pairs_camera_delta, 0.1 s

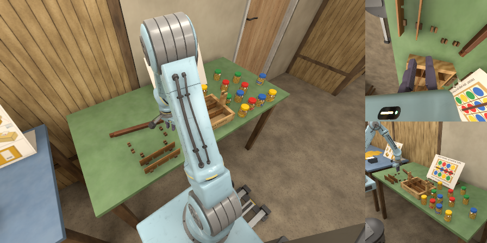R -66 23 787, 1 67 74, -87 -37 34, 20. Base. Camera 752, 0 -67 -75

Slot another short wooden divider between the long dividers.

position x=-27 y=+49 z=-1 rotation rx=+0.5 ry=+9.0 rz=+10.1
